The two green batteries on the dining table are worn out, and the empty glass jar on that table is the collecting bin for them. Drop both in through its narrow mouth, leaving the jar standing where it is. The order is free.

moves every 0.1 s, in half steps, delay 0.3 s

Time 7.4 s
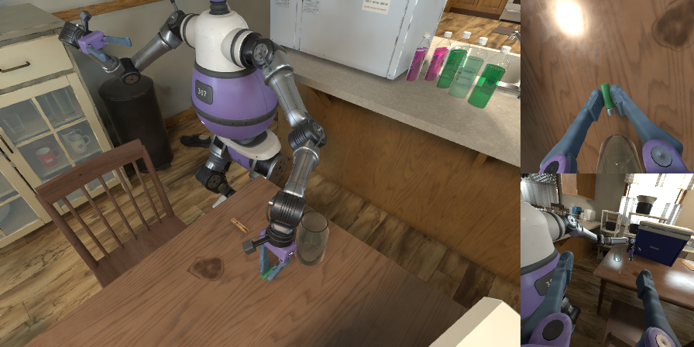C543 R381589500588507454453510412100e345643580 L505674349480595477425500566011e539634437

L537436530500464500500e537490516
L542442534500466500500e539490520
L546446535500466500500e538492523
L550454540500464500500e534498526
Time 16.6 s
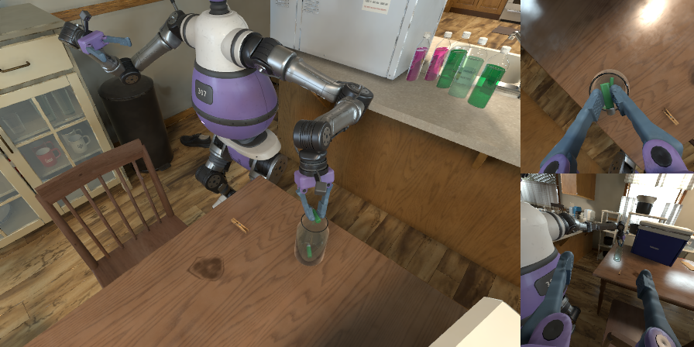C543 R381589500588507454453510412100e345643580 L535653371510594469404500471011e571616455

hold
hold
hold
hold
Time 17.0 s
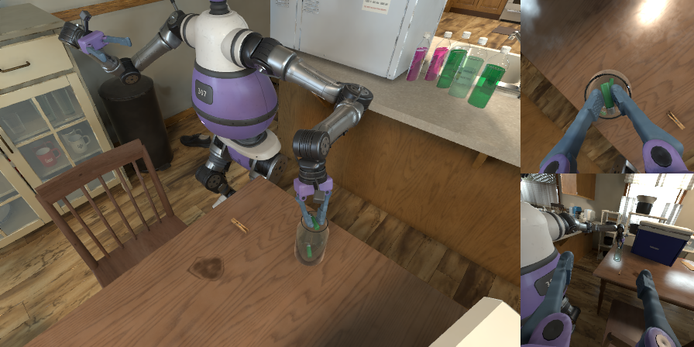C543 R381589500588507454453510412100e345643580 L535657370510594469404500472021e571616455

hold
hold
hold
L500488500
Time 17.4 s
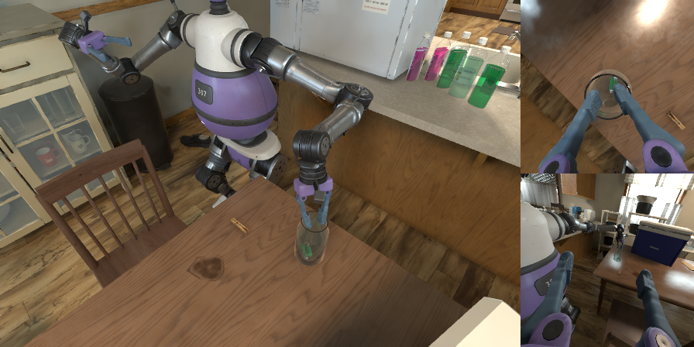C543 R381589500588507454453510412100e345643580 L535657370510594469404500472021e571616455

L500472500499500502513
L501450503
L508432508498500499540
L516422518498498499536
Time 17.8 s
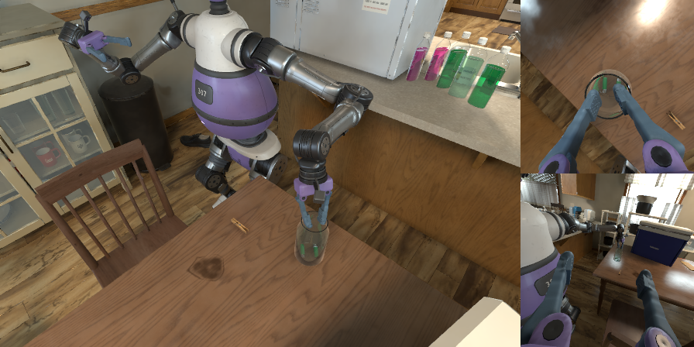C543 R381589500588507454453510412100e345643580 L535655370509594468404500472021e571616455

L525424528498498499540
L531434533496500498529
L532448536
L528468530e510510517
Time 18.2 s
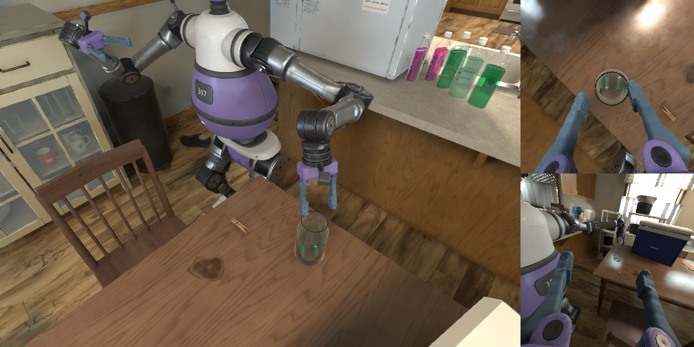C543 R381589500588507454453510412100e345643580 L537640373509594467404499471075e572618456

L520482520
L509492510
hold
hold
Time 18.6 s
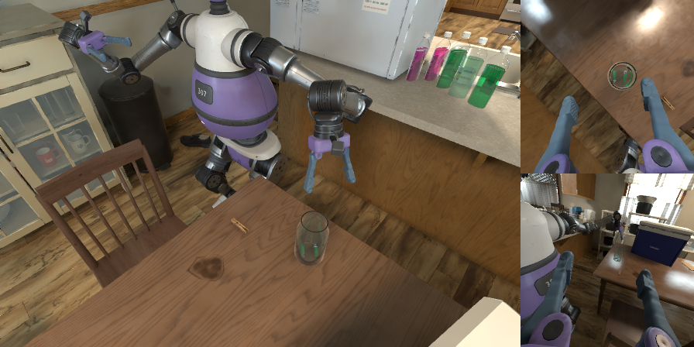C543 R381589500588507454453510412100e345643580 L544630381509593466404499471100e573620459

hold
hold
L500500500498500499500
hold
hold
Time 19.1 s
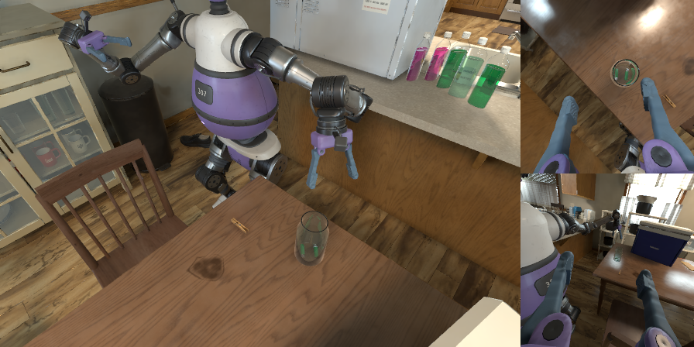C543 R381589500588507454453510412100e345643580 L544630381510593466404499471100e573620459

hold
hold
hold
hold
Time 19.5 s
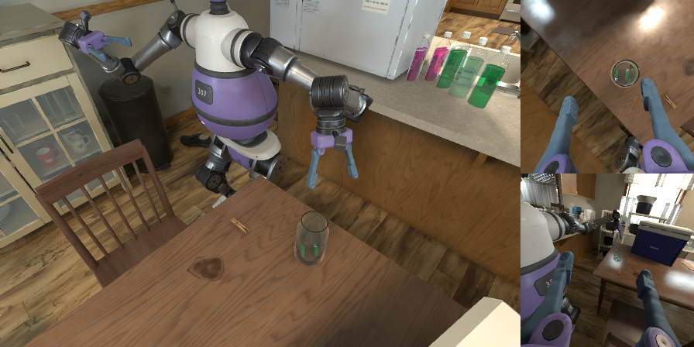C543 R381589500588507454453510412100e345643580 L544630381510593465404500471100e573621459

hold
hold
hold
hold
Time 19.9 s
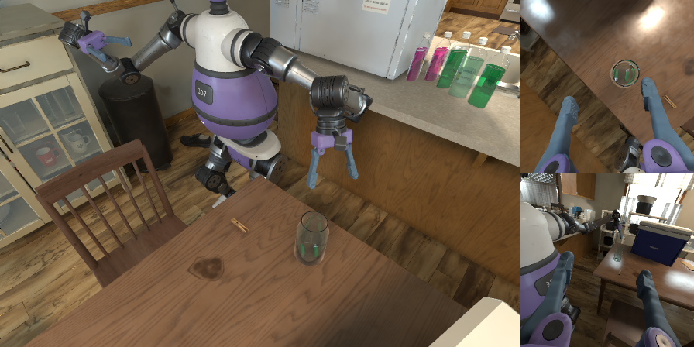C543 R381589500588507454453510412100e345643580 L544630381510593465404500471100e573621459

hold
hold
hold
hold
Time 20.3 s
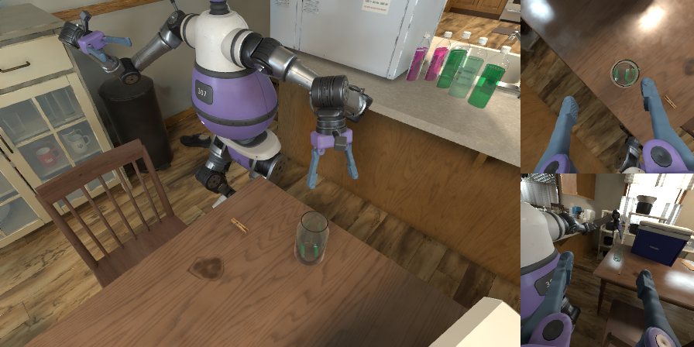C543 R381589500588507454453510412100e345643580 L544630381510593465404500471100e573621459

done
